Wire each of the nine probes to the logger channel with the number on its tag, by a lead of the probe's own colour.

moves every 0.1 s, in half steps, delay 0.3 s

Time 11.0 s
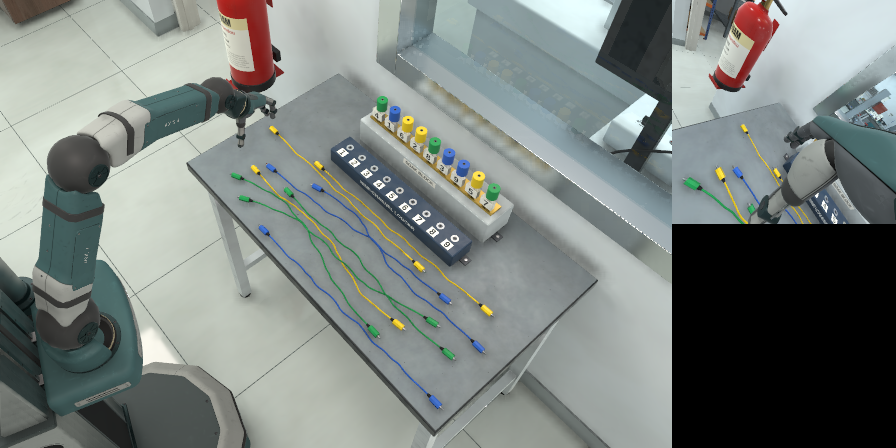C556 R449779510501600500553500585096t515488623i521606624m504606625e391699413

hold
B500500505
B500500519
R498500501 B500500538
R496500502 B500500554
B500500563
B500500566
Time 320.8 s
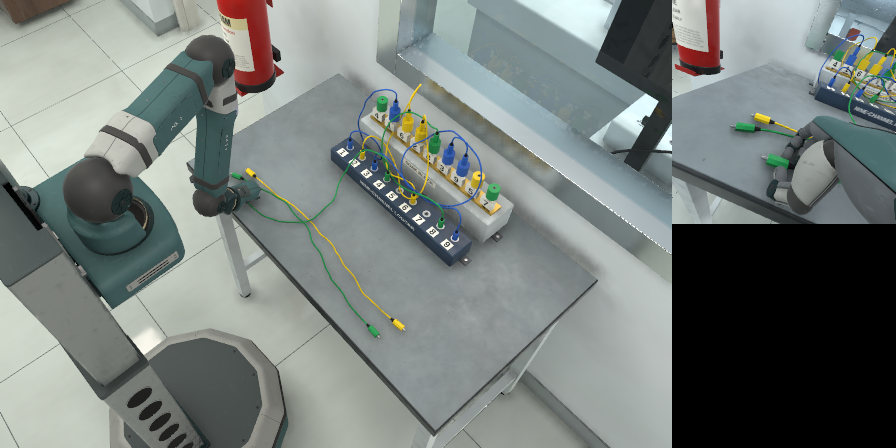C556 R435836496479593531583500556004t518533606i519559607m507544574e437704484

Rt500507497i501493498m500500497
Rt499505498i499495498m500500497
Rt500504498i501496498m500500497
R501488502t499502499i500497499m500500497
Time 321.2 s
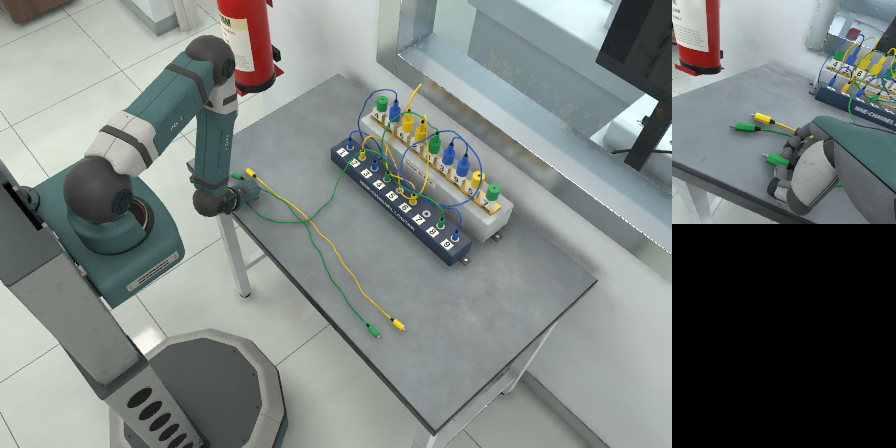C556 R435836496479593531583500556002t519534606i519557607m507544570e437705484

R503458501t499501499i500498499m500500497
R510430506500496496500t500503498i501496498
R525414515498492487500t500501499i501497499m500501498
R541412525498486481500m500501500
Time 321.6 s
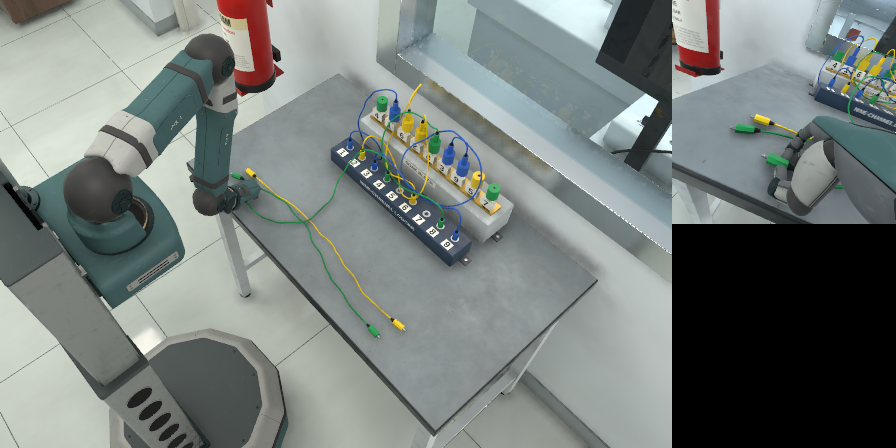C556 R435835496479593531583500556002t518534606i518558608m507544567e437704484

R553420532496482473500
R562428536496480469500i500496498
R565434537495478467500
R563438538493478468500
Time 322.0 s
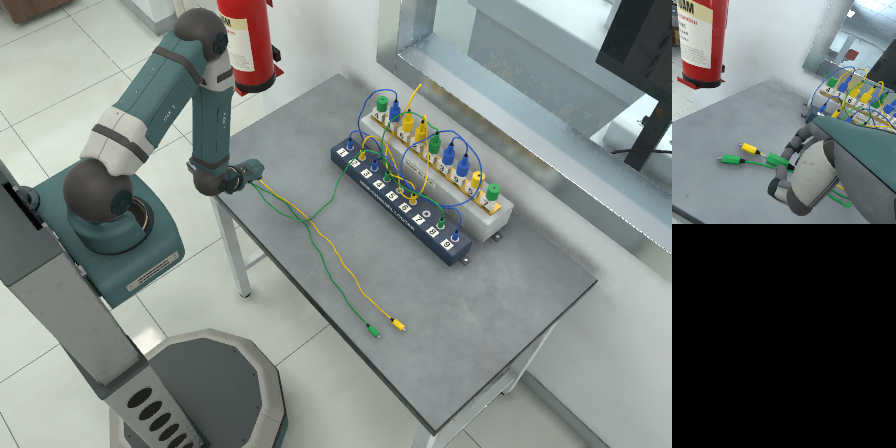C556 R442817500487595529579492561003t518534606i519559608m507545565e437686480

R563438538493480468500
R563438538493480468500
R562440536492480466500
R562440536492480466500
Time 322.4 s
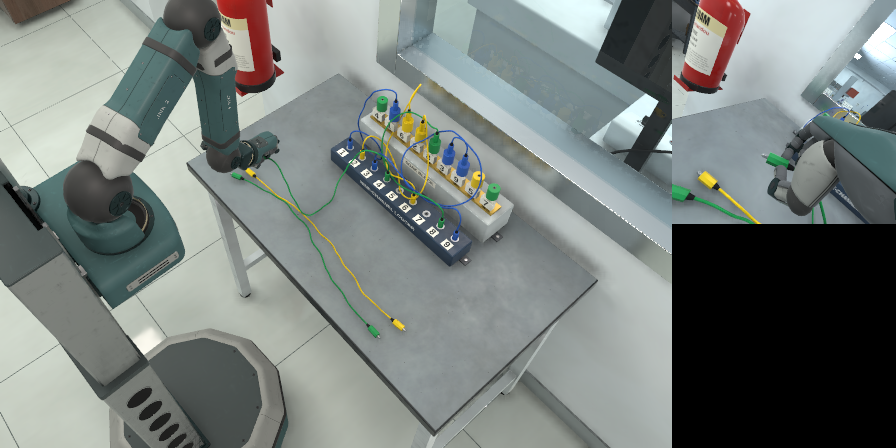C556 R456803507506597524564478573003t518534606i518558608m507545565e437672472

R561442535491482467500t500502499
R562442536491482467500m500500499
R562446536491482467500t499502499
R562448536490484465500t499503498i501495497
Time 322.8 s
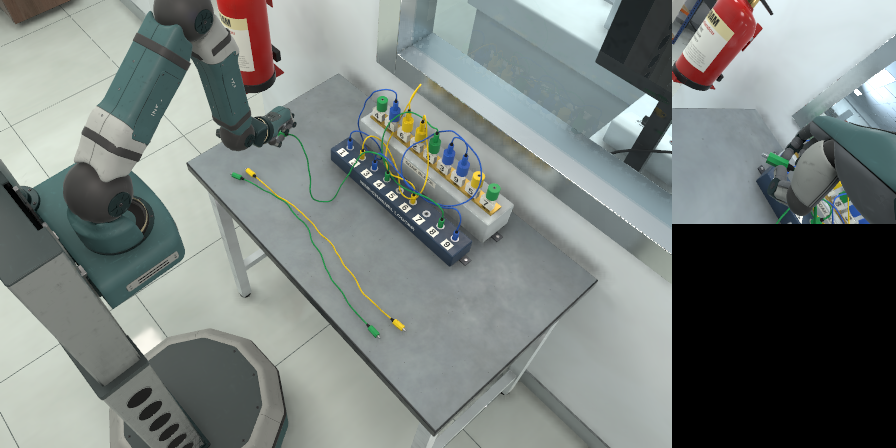C556 R470790515526594520547469583003t518534606i518558608m507545565e436663466

R563450538490484465500i501494497m500500499
R562456536488484466500t500504498
R563460538488486466500t500506497i501493496m500500499
R563464538488486466500
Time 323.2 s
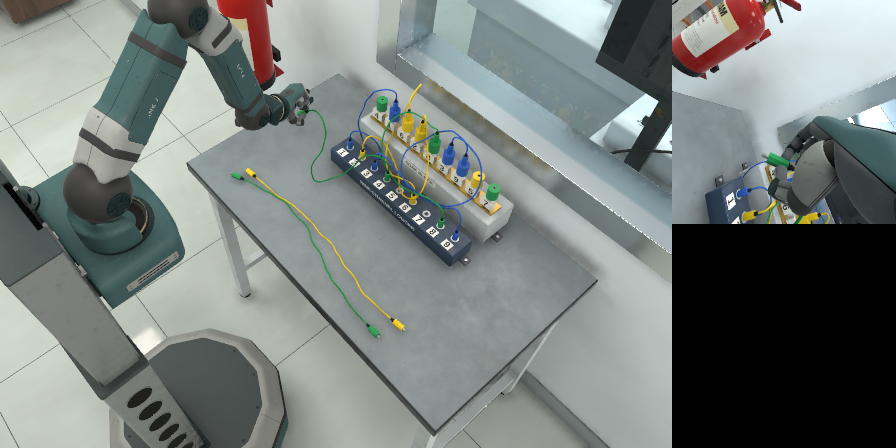C556 R482780522544588518530467590003t518534606i518558608m507545564e435658462

R566468539488486466500t500507497i501492496
R566472539487488464500
R568478540487488464500
R568486540487490464500
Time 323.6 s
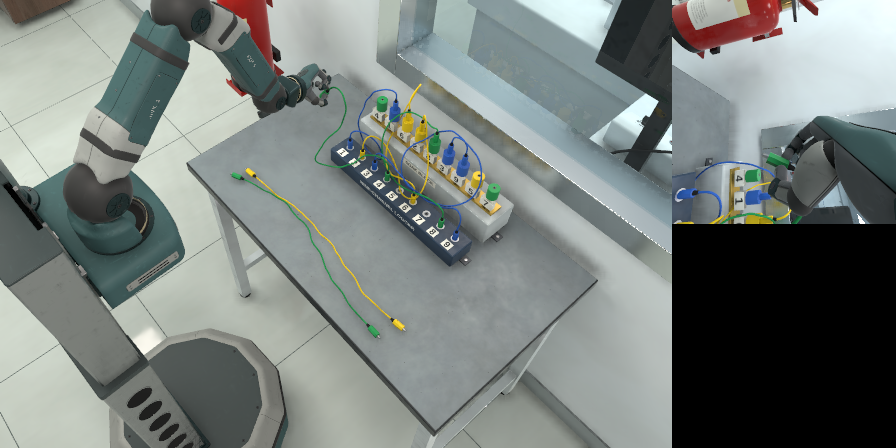C556 R496771530562576516512470595002t518534606i518558607m507545563e437659461

R569492542487490464500
R570496544485490465500
R570500544485492465500
R569510542485492465500t500506497i501493497
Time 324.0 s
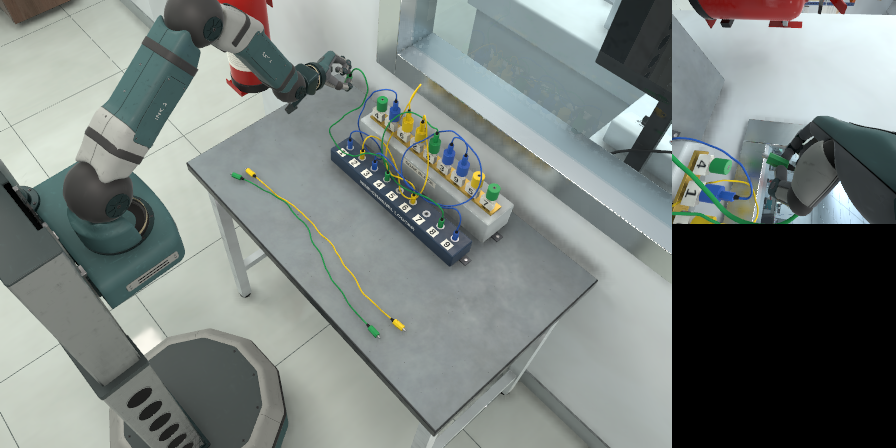C556 R513765539580557516495480598002t518534606i518557607m507545563e441664464

R567526541485492465500
R554544534489494472500
R529558519494498483500t500505498
R509552509i501494497
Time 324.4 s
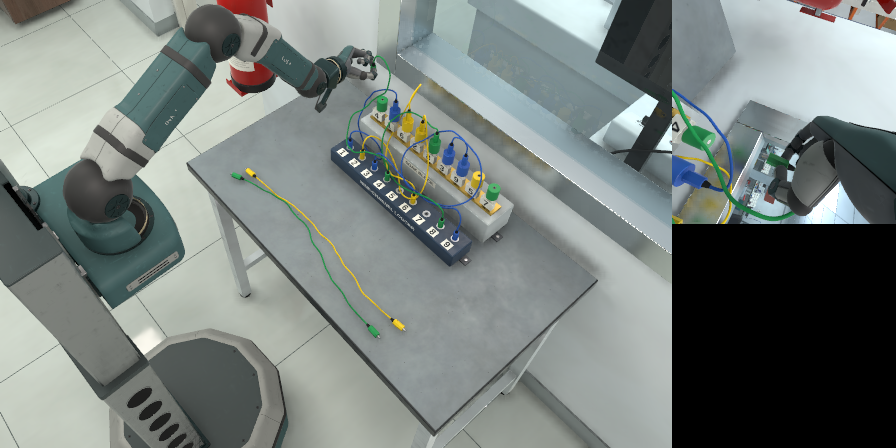C556 R528765548591537516486494599002t518534606i518558608m507545563e446676468

R499528503t500504498i501495497
R498508501500500500500t500502499i501497498
Rt500501499i501497499m500500502
R498500501m500499503
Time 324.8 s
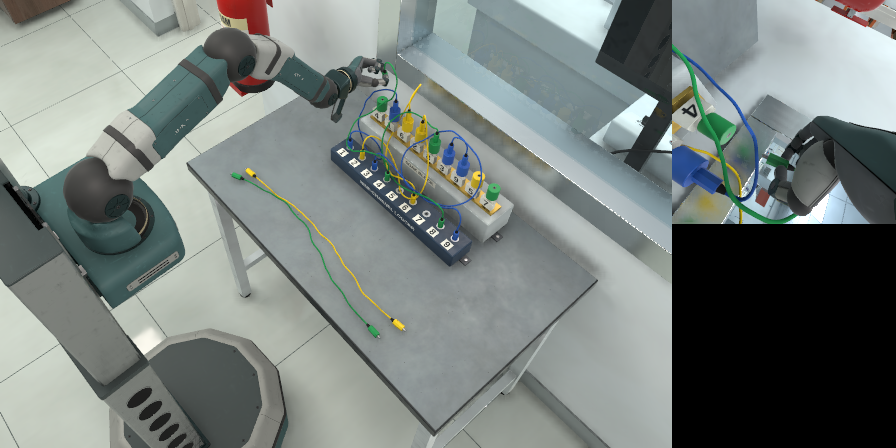C556 R534775552595528516483500599003t518534606i518558608m507545563e451691471

Rt500502499
Ri500496498
Rm500500501
hold
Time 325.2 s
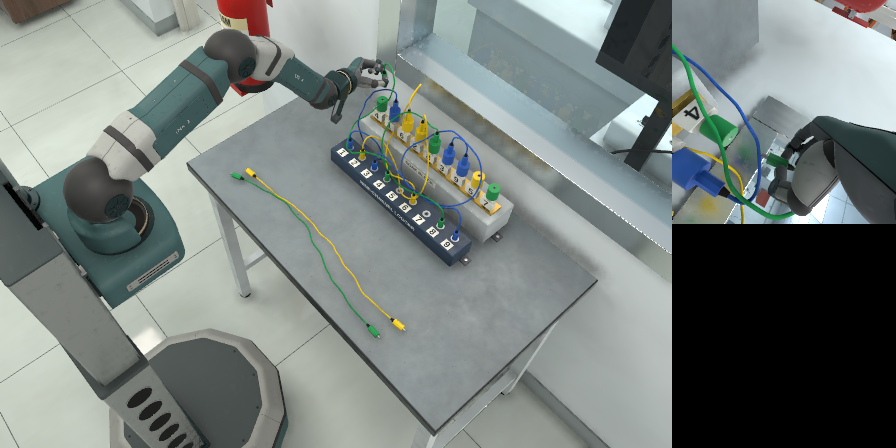C556 R534775552595528516483500599003t518534606i519558608m507544565e451691472

hold
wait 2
R498500501505502506500
R496504500510504511500
R497516499510504511500
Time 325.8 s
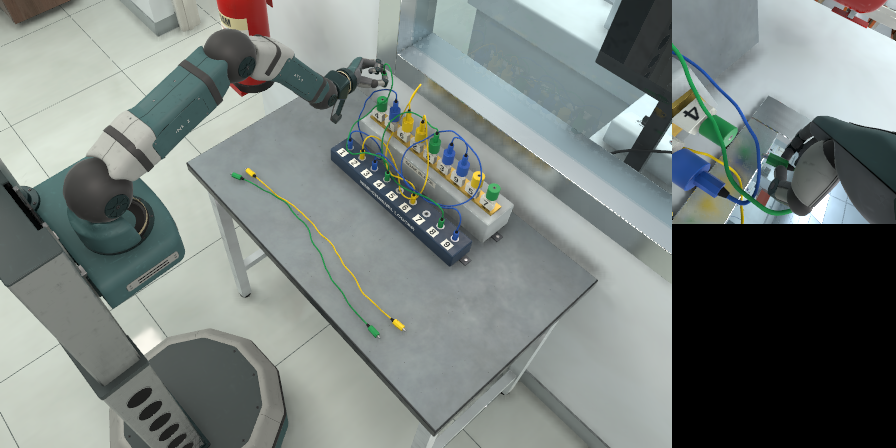C556 R534775552595528516483500599003t518534606i518558608m507544566e451691472

R497528499507502510500
R500540500
R499544498
R500536491500502500500
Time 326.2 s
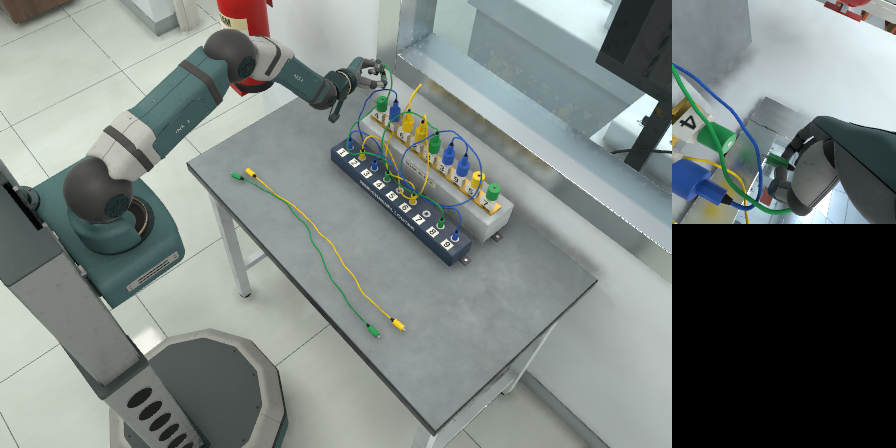C556 R533777552593533516485494599003t518534606i518558608m507544566e451692472

R501520484
R500506487
hold
hold
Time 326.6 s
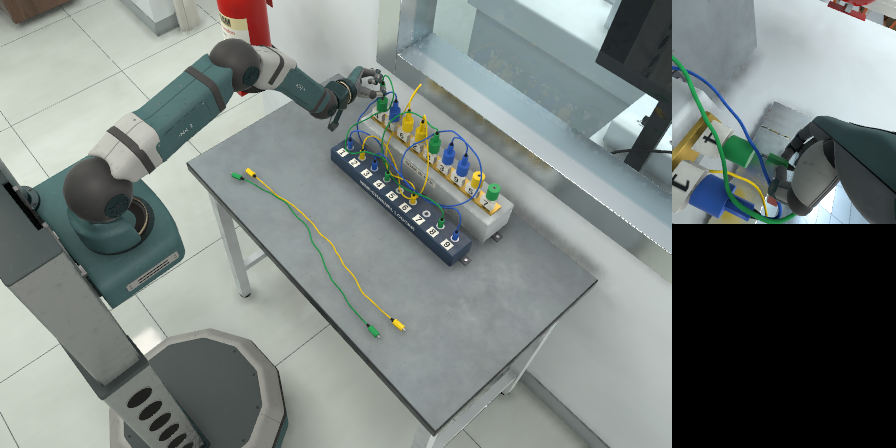C556 R533785552592535516486492599003t518534606i518558608m507544566e452698473

hold
hold
R502500499
hold
hold
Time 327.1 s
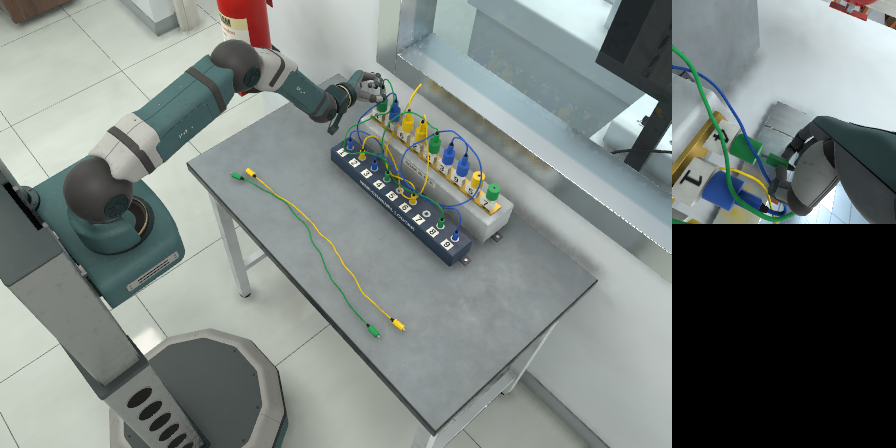C556 R533786550593535515487492599003t518534606i518558608m507544566e452698472

hold
R501502497503500501500
R501506497
R499508498
R500508500500500500500
R500508500
R500510500
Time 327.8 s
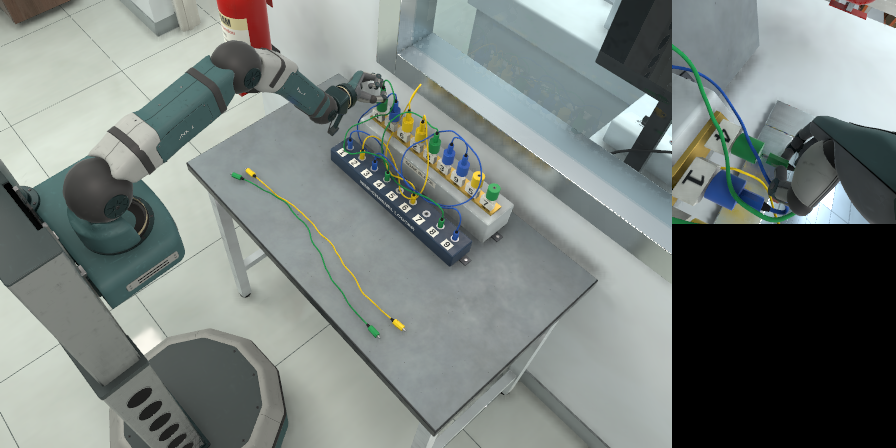C556 R534787549592535515487491599003t518534606i518558608m507544566e452699472

hold
Rt501503499i501495498
Rt501505498i501493497m500500499
Rt502511495i503488494
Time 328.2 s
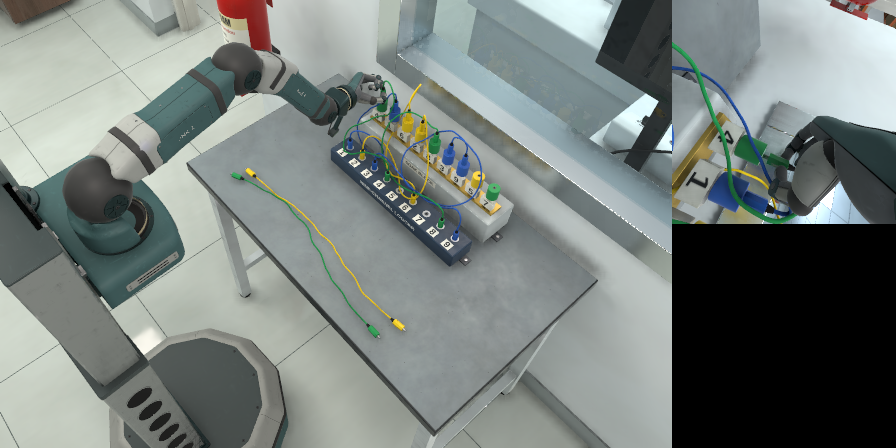C556 R534788550593535515487491599003t517534606i518558608m507544566e453700472

Rt503518490i504482489
Rt503523486i504478484m500501499
R501508497t503523485m500501498
R501512497
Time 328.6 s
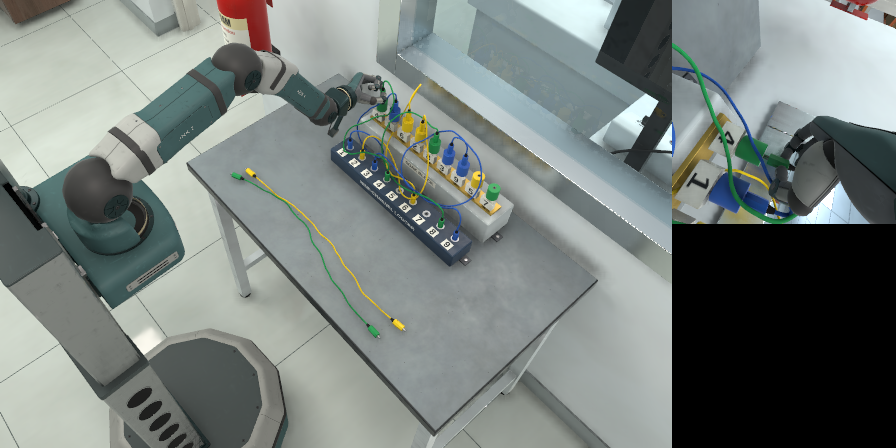C556 R534788550593535515487491599002t517534606i521557608m507544566e453700472

R501516497m500500498
R501522497
R500526496
R500530496
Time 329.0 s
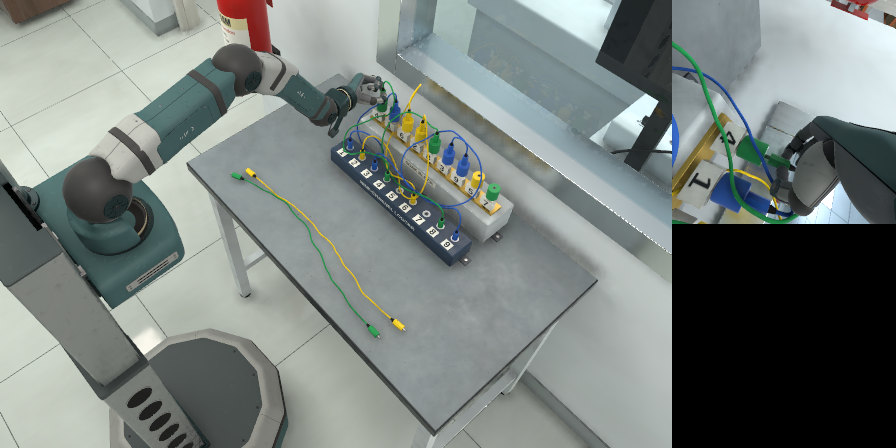C556 R534788549593535515487491599001t516535606i519557608m507545564e453700472

R499534494
R499534494
R499526494
hold
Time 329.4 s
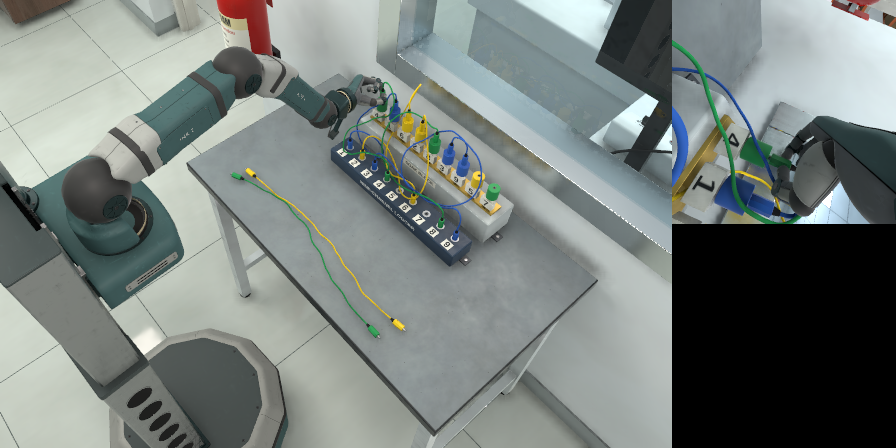C556 R534790549593534515487490599000t515536606i518557608m507545563e453702473

hold
R498510496
R498498501t506521487
R498496501t505515492i503484490m500500502
Rt503504498i501497497m500499507
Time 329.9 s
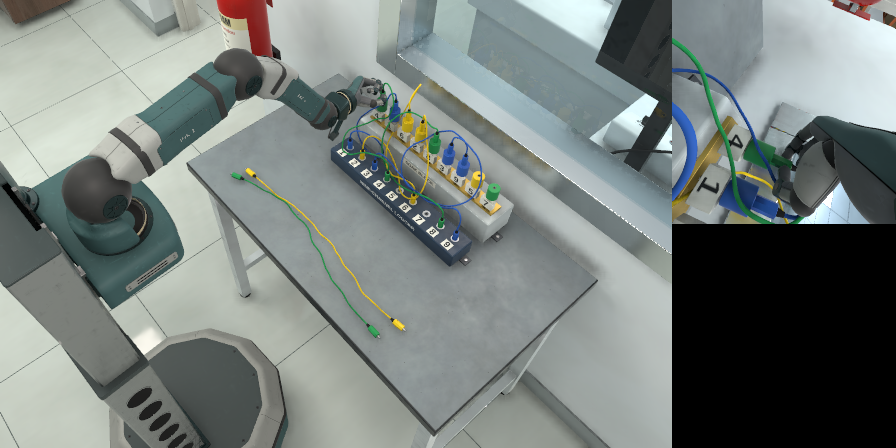C556 R534791549593534515488490599000t514536605i518557608m507545563e453703473

Rt502494501i499507500
Rt501493501i498509500m500500506
Rt501492501i498508500m499500506
Rt501494500i499504500
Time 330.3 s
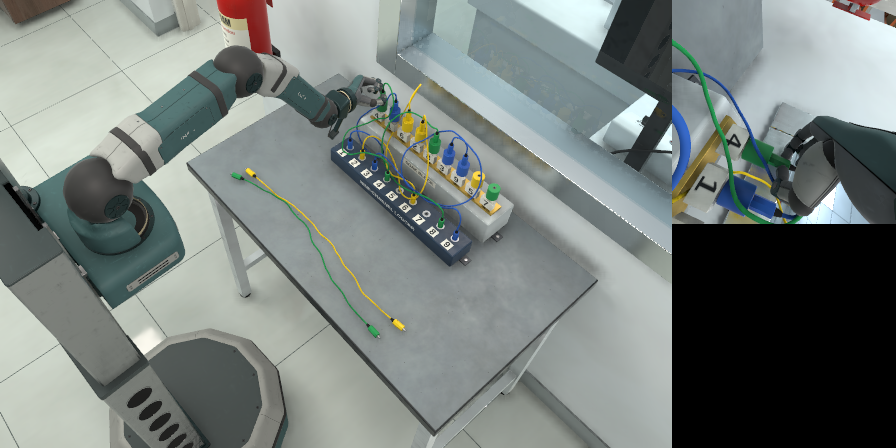C556 R534790550592535515487491599001t516535606i519558608m507544565e453702472

hold
R497498499t501497500m500500501
R478486495500498500500
R454468493500496500500t500499500
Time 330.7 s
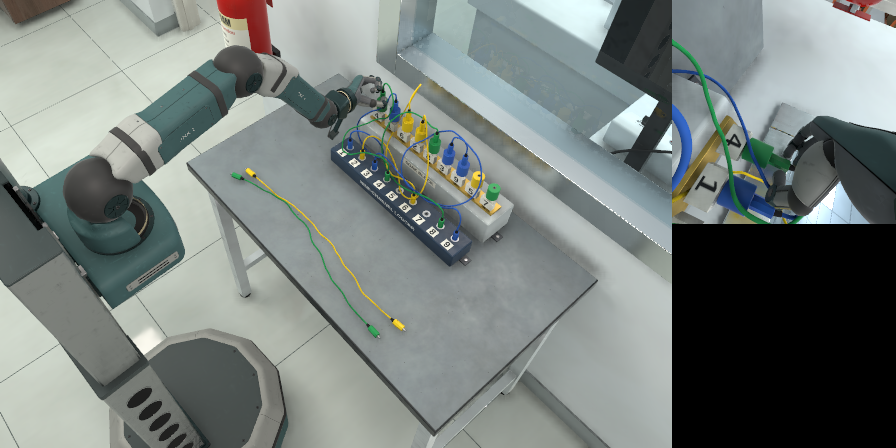C556 R534790549592535515487491599013t517527607i517567608m506544573e453702472

R444440490501494502500t499502500
R444420490502496504500
R446428486507500514500t500503500
R445448482510502526500
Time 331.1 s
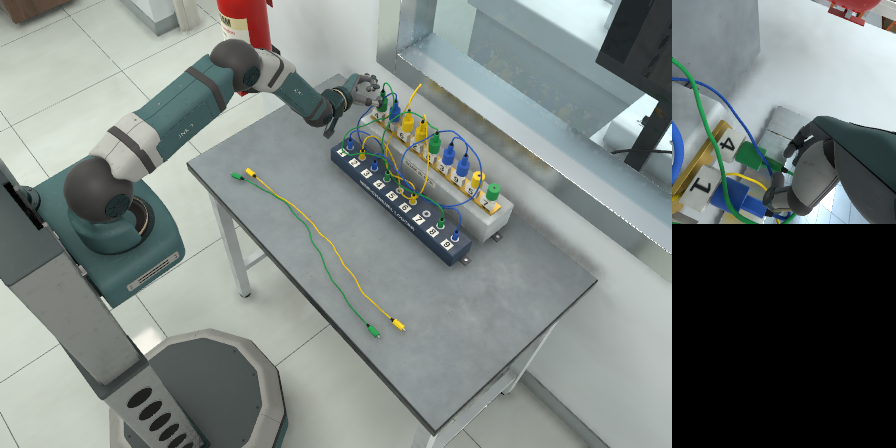C556 R529787549592535516486491599016t518525607i517567608m506543574e451696473

R448472481514506533500t500501500
R455490482515508535500
R461502483513510536500
R463506484513510536500
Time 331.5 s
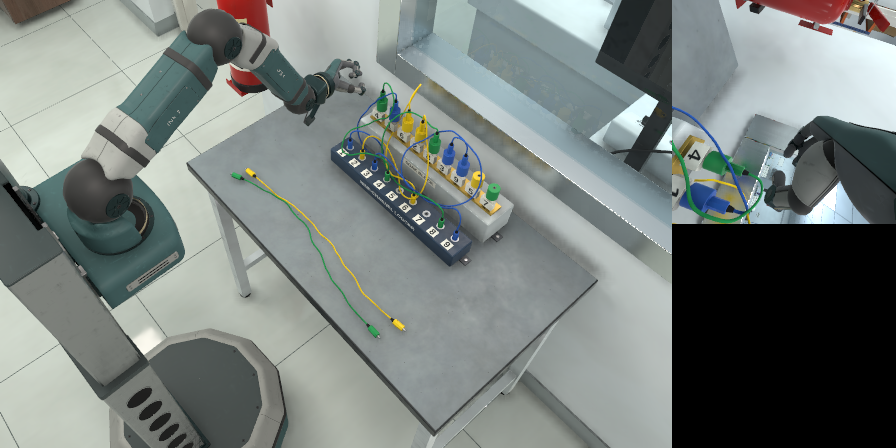C556 R517773546588543519486485598013t517527607i517567608m506543574e445678470

R463508484512510534500
R465510484514512533500
R465512484512512534500
R465512484512514534500
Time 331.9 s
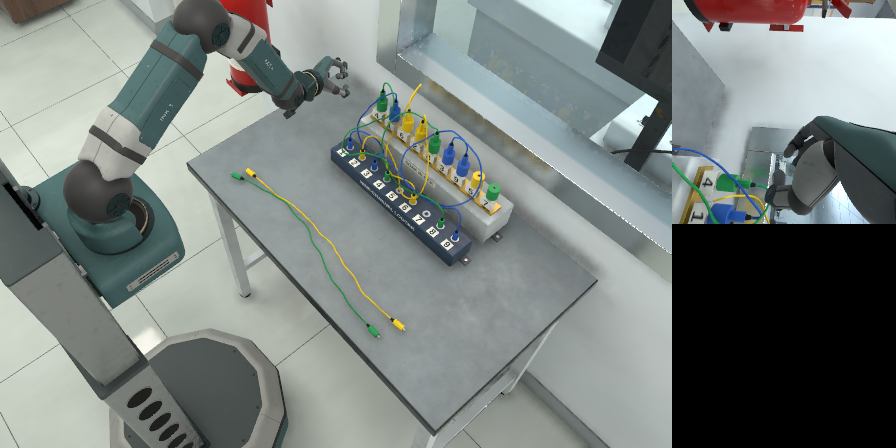C556 R507773543576562519498473596013t517528607i517567608m506543574e442670468

R463512484512514534500
R463514483512514534500
R463514483511514532500
R463516484511516532500
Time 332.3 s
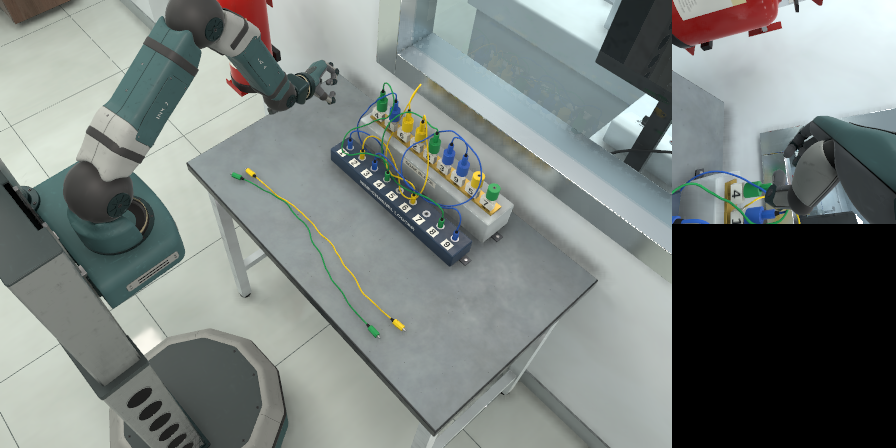C556 R500776540563575520511466593013t517528607i517567608m506543574e440667467

R463520483511516532500
R461522483509516533500
R460524482509518533500
R457526481509518533500
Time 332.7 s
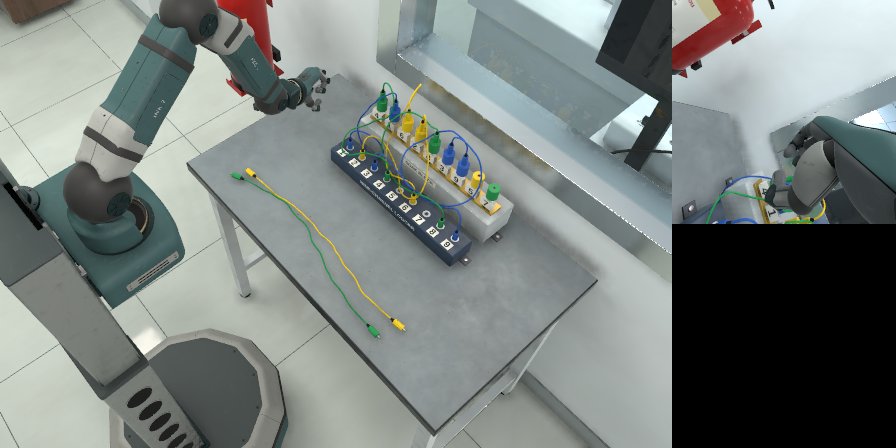C556 R491780536543588522532463587013t517528607i517567608m506543574e438664466

R455532482509518533500
R455536480509518531500
R452544479509518531500
R449550478509520531500
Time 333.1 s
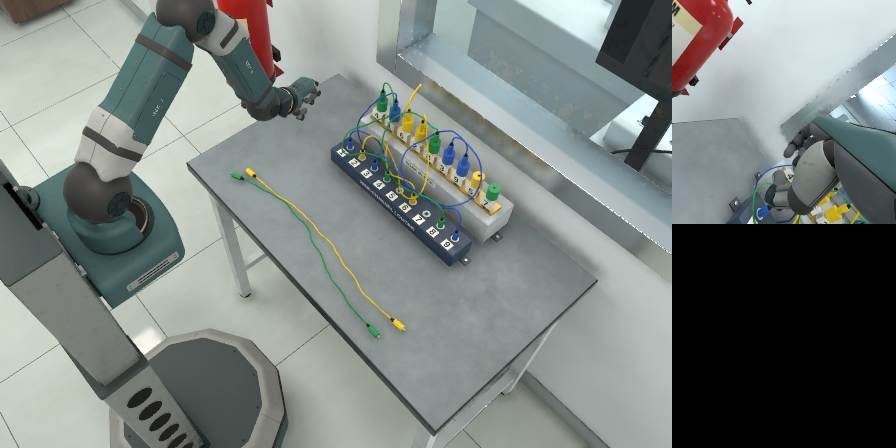C556 R481785532523594524552467579013t517528607i517567608m506543574e437664466

R447560477507520532500
R442568477507520532500
R441578475508518530500
R440586473506516526500
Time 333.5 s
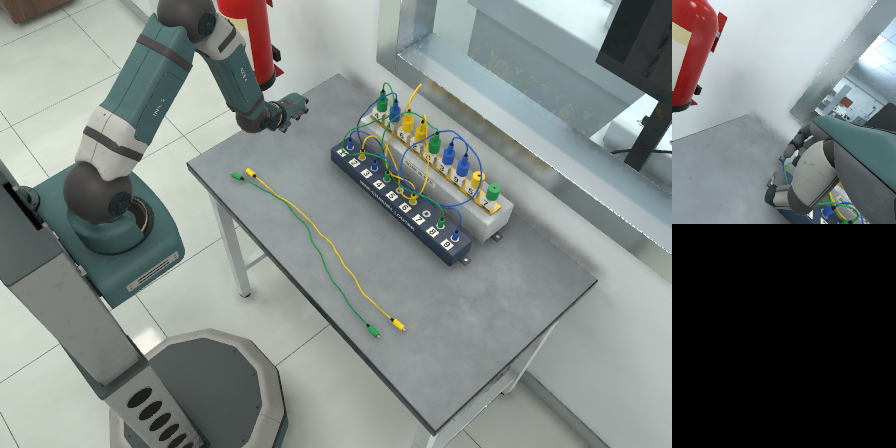C556 R471794528505596529568476569013t517528607i517567608m506543574e436667469

R441590475502512523500
R444590476502512521500
R452578479502510519500
R463562484503508514500
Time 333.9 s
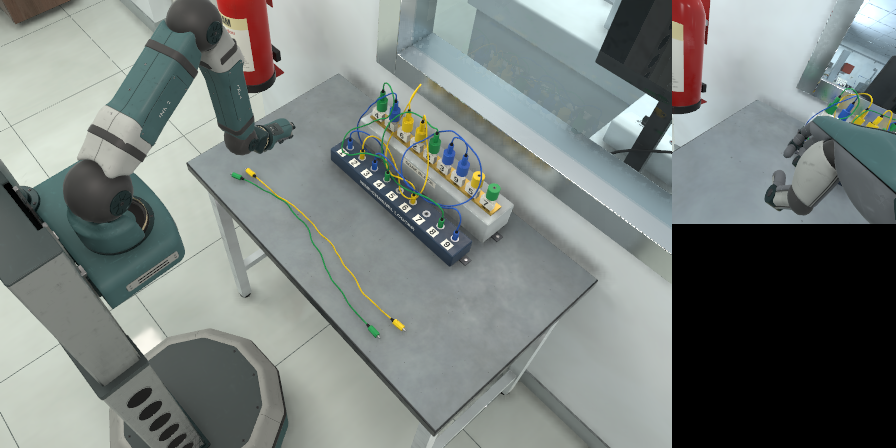C556 R458810523488593534581489558013t517528607i517567608m506543574e437678476

R478534491
R492512497
hold
hold
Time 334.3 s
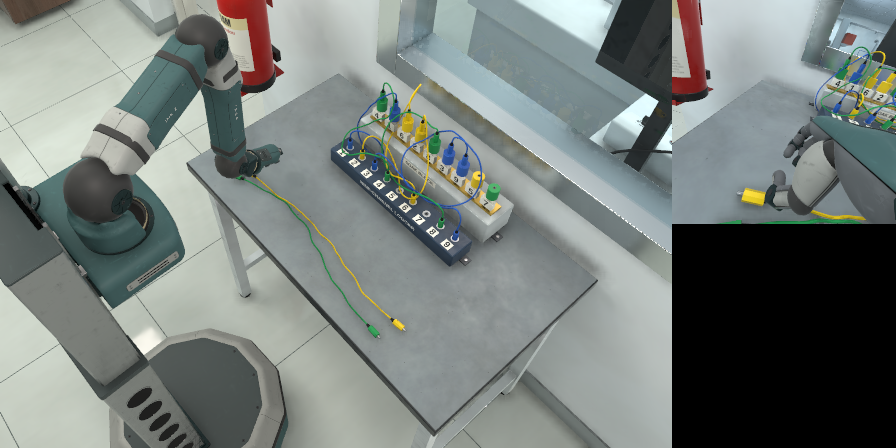C556 R447826519479591537586499552013t517528607i517567608m506543574e436692482

R481510498501498502500
R463524498503496501500
R469532500503496501500
R485530501
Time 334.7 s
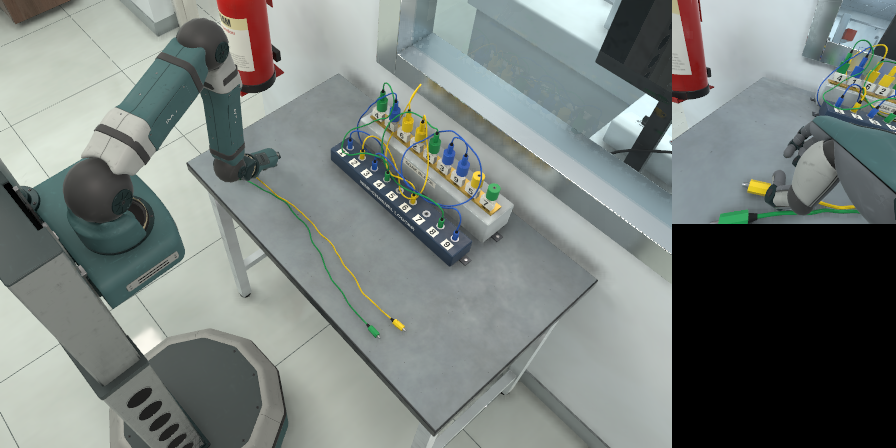C556 R446828518478590537586500551013t517528607i517567608m506543574e436694483

R499520503
R507508505
R511502508
R512504507500502500500
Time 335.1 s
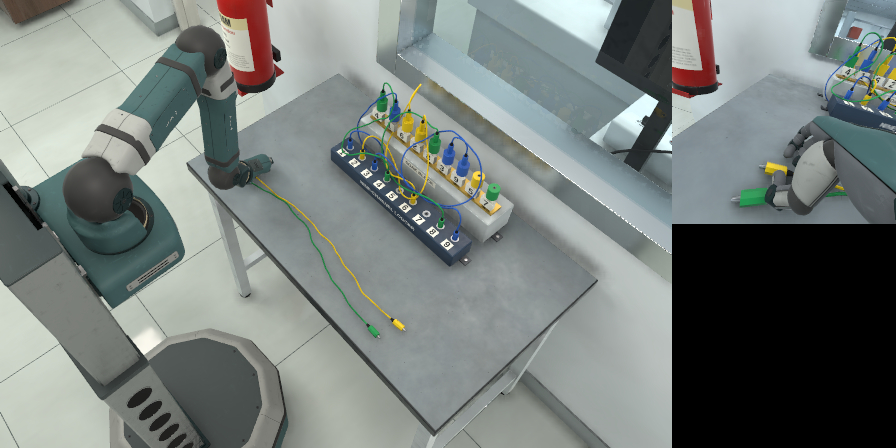C556 R441834518476590538585500553012t517528607i517567608m506543574e434700486

R512506505
R512508505
hold
hold
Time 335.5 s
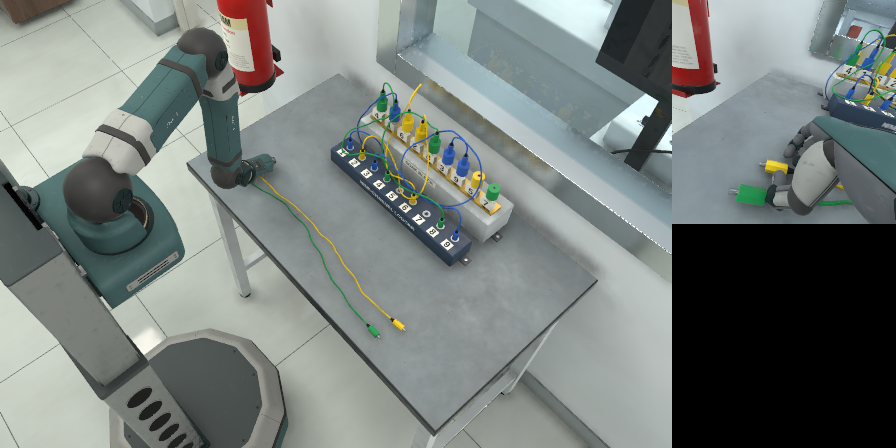C556 R443835520476590538585500553013t517527607i517567608m506543574e434701485

hold
hold
R504504503t500502499
R504506505t500506499i500495500
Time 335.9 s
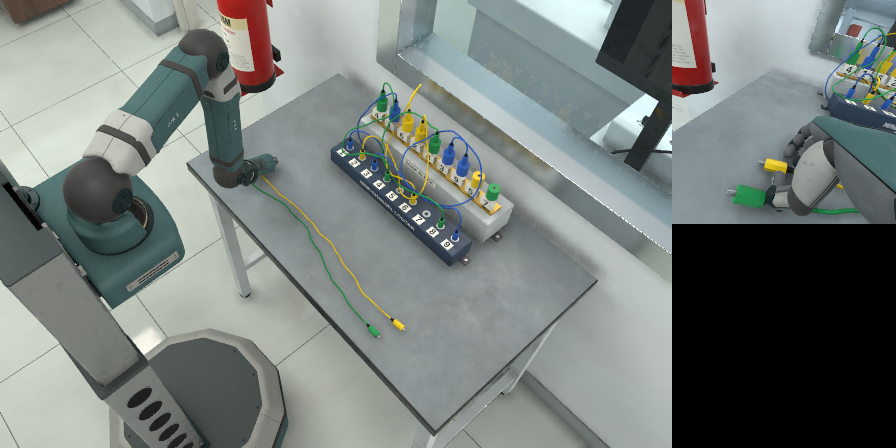C556 R444835520476590538585501552014t517527607i517567608m506543574e435702485

Rt500505500
R503504501i501495500
Rt500503500i501496500
hold
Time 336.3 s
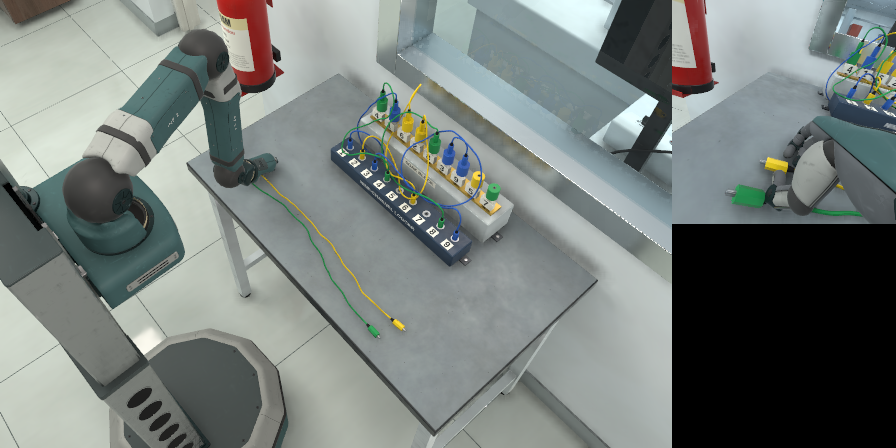C556 R444836521476590538585501552011t518529606i517565608m506543574e435702485

Rt499503500i500498500
Rt499503500
Rt499504498i500495498m500500499
Rt500510494i502489494m500500497
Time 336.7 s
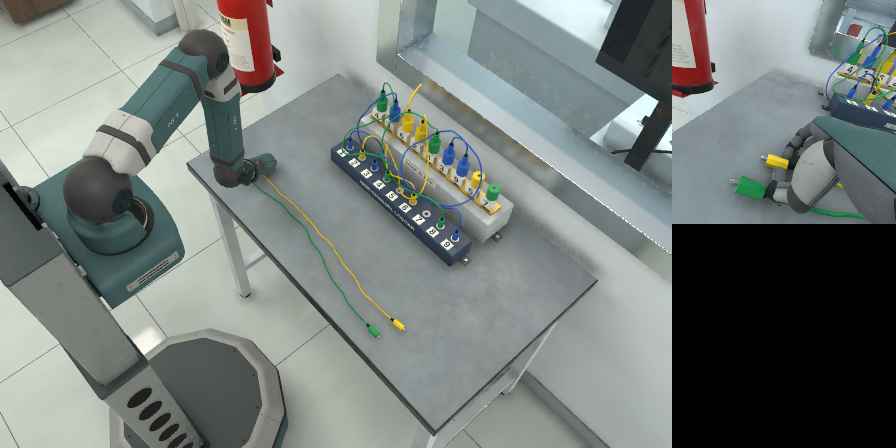C556 R444836521476590538585501552006t519531607i519560608m506543574e435702485

Rt501513493i503486493
Rt500511495i502489495m500500497
Rt500509496i500491496m500500497
Rt500507497i499493497m500500497
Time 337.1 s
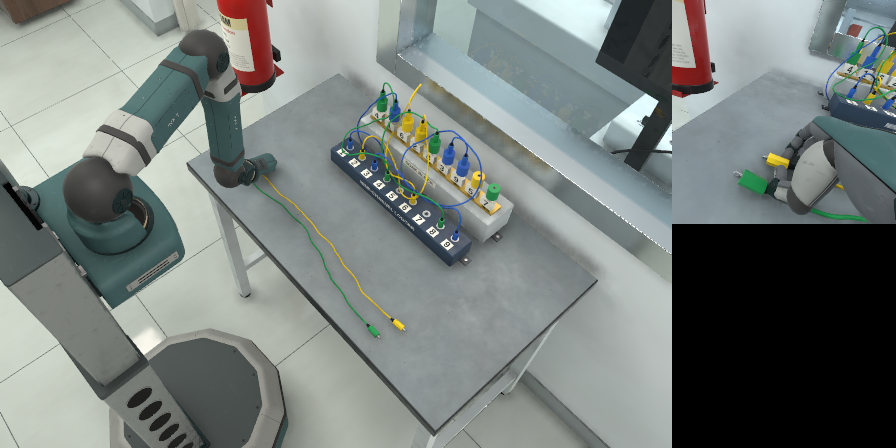C556 R444836521476590538585500552002t519534605i519558607m506543572e435702485

Rt500505498i501494498m500500497
Rt500504499i501496499m500500497
Rt499503499m500500497
R500502500t499502499i499497499m500501498
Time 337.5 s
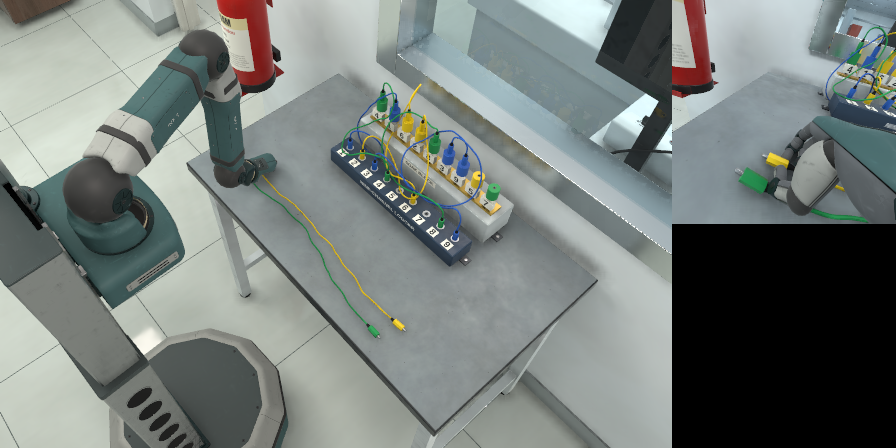C556 R444836521477590538585500552002t519534606i519557607m506543569e435702485

Rm500501500
Rm500500502
Rt499501499i500498499m500500503
R502486499m500499503
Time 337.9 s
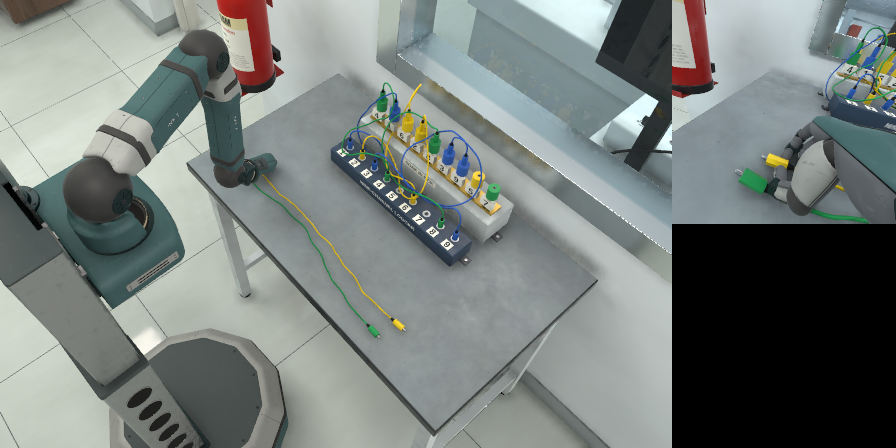C556 R444836521477590538585500552002t518534606i519558608m506544566e435702485

R504458498m500500503
R517430494499498494500t500503498i501496498
R536416487497492484500t500505498i501493497m500501500
R556420482492488475500t501507497i502492496m500500497
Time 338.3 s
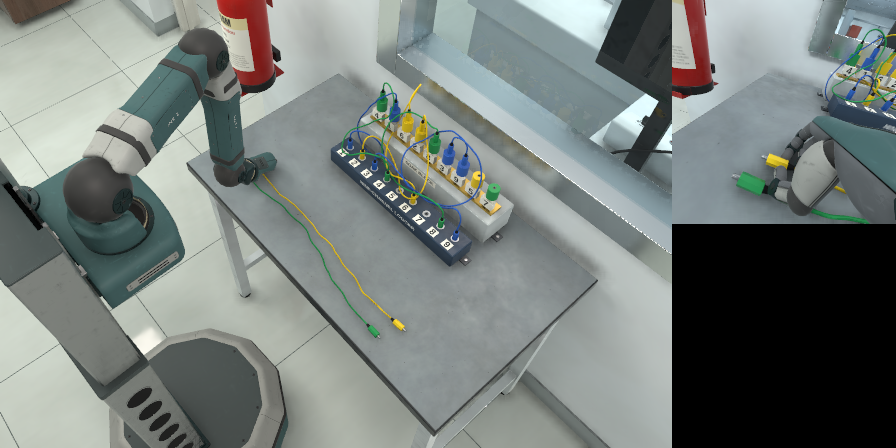C556 R444834521477590538585500552003t518533606i518558608m506543568e435701485

R569436477490486469500
R576450474489486468500m500500497
R578454473486484467500t500507497m500500497
R578456473483484466500t500506497i500494497m500500497
